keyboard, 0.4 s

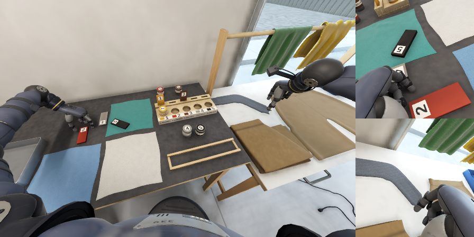R 412 359 399, -1 100 0, 43 0 90, 38, tips 15 10 124, 15 83 126, 6 44 74, -10 40 66, -22 39 60. L -499 513 368, 0 95 -33, -93 -12 -35, 41, tips 15 -9 124, 15 -86 126, 6 -44 74, -10 -40 66, -22 -39 59. Base. Head 5 50. Camera 1392, 0 76 64, 100 0 0

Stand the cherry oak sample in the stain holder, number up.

R> x1 L> a2 f1 s1 i8 e1 l1 z2 index 0 1 1
